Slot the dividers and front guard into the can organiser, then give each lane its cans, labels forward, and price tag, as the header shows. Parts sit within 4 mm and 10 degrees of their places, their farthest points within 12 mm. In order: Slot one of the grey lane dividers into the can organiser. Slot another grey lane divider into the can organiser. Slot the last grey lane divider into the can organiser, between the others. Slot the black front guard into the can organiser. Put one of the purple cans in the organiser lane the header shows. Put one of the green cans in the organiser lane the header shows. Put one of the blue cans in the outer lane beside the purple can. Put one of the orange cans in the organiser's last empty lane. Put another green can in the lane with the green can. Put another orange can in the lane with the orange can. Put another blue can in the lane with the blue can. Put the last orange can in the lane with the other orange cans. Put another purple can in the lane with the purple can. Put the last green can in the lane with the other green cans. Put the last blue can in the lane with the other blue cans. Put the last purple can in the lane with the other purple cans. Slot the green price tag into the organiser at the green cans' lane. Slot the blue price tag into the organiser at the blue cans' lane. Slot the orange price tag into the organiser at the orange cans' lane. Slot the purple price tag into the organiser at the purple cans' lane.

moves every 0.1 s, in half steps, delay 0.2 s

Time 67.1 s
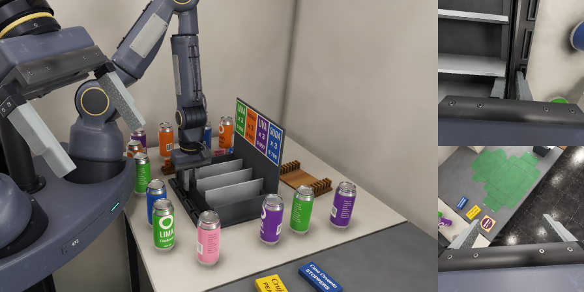C526 R471541338557579477462500408110e361499365 L484647479500600500409500458017e476512495

L495452487
L494468475
L493490466
L494508475501500501500
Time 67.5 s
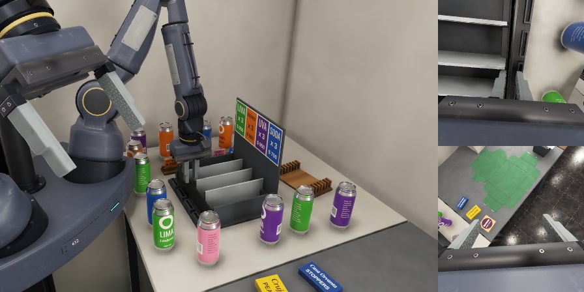C526 R471541338557579477462500408110e361499365 L484638478500600500410500457017e465507499

L497518489
L499524499
L499524501501500499500
L499524501
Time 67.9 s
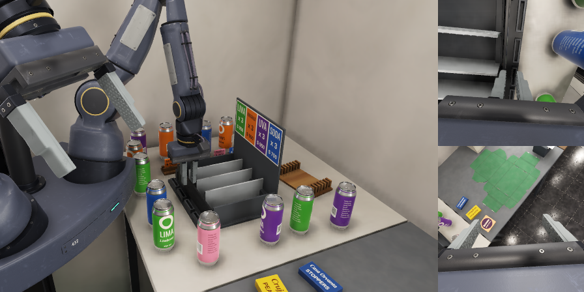C526 R471541338557579477462500408110e361499365 L483639473499600501409500458017e468507496

L497498500500500500500
hold
L500500500
hold
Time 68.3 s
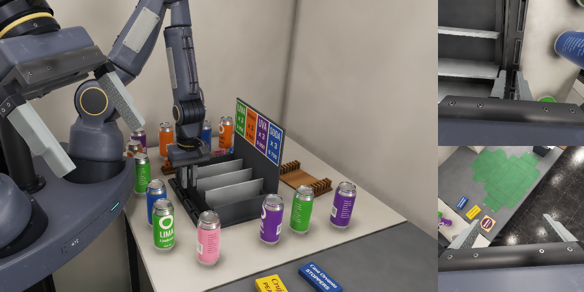C526 R471541338557579477462500408110e361499365 L483641473500600501410500457017e470508494

hold
L497496500
L497484500
L499468501
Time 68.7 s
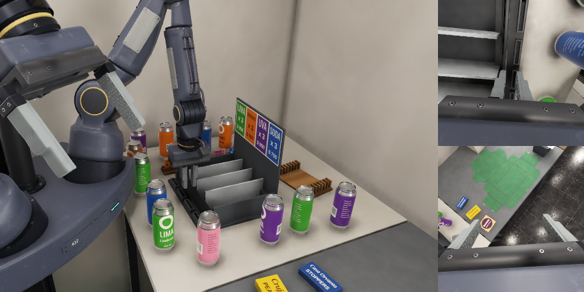C526 R471541338557579477462500408110e361499365 L483641473499600501409500457017e471509494

L501442501
L501418501
L507398501
L514396502
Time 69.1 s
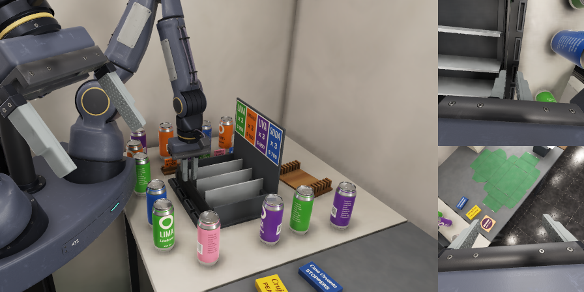C526 R471542338557579477462500408110e361499365 L484633473500600501409500457017e463505497

L526402502
L531412502
L530434503
L523458502
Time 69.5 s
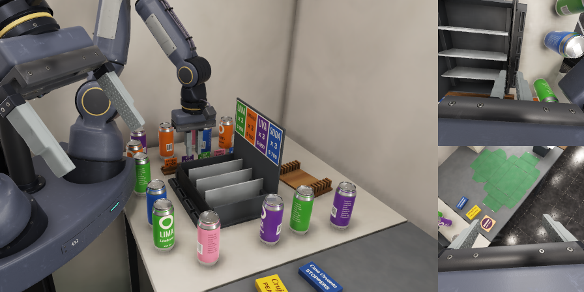C526 R471541338557579477462500408110e361499365 L487612473500600501409500458017e441498499

L513480501
hold
hold
L499500501
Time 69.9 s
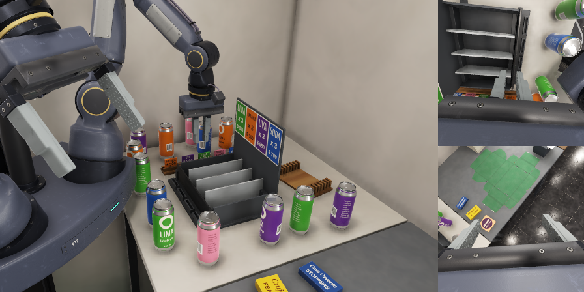C526 R471541338557579477462500408110e361499365 L491605474500600501409500458017e436497499

B499499500
B493493500
B484483500
B475475500
B474473500
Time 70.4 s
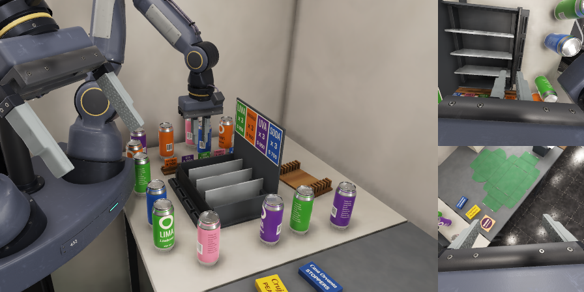C526 R470542338557579476462500408110e360499364 L490605473499600501409499458017e435498498

B481480500
B493492501
B500499507
B504501517
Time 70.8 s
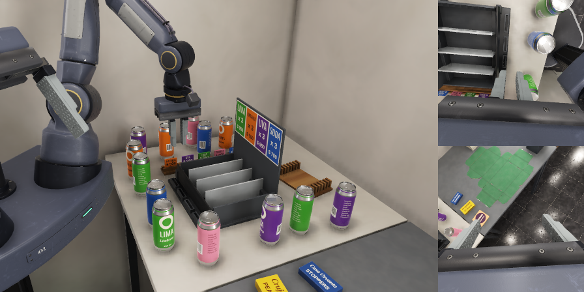C526 R456541331557579477462501408110e347499359 L476604467500600501409501457017e422497493

B505499528
B507498538
B508496548
B510496557
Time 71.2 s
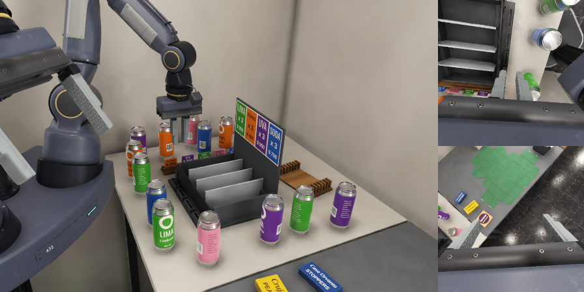C526 R464541336558579480467500406110e351499357 L476605472499600501412500453017e420498494

B511496564
B512497572
B513496575
B514496581
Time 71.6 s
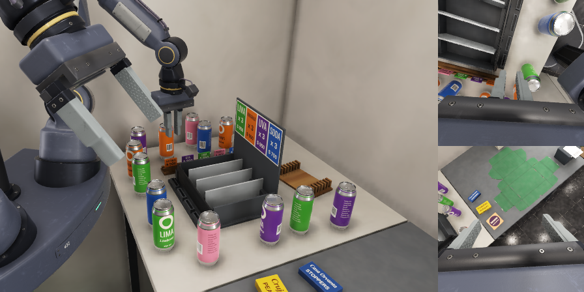C526 R481541347561579490483500401110e365499350 L470605484499600501421500438017e412498496

B515495585
B515496585
B515496586
B514496584
